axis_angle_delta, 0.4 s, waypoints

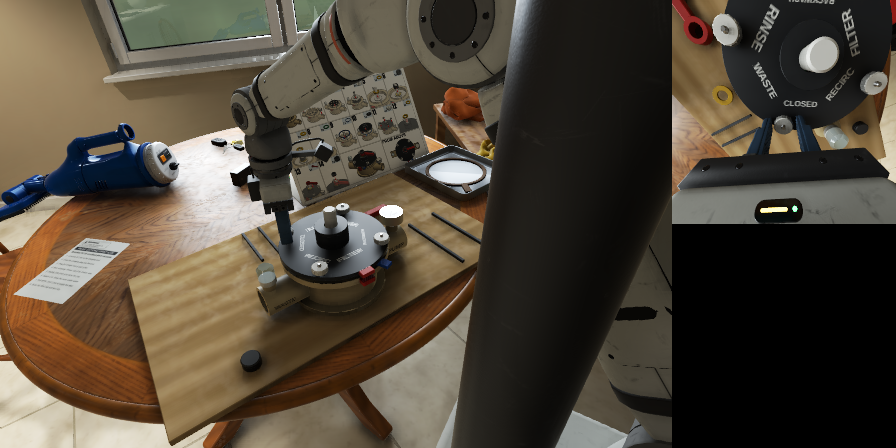R 182 575 126, -1 0 -100, -72 -69 0, 34. Base. Camera -214 145 529, 64 51 -57, 56 -82 -10

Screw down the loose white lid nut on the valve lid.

position: 0.0 -0.1 0.0; rotation: 0.01 0.00 1.00 51.4
base: 0.0 0.0 0.0
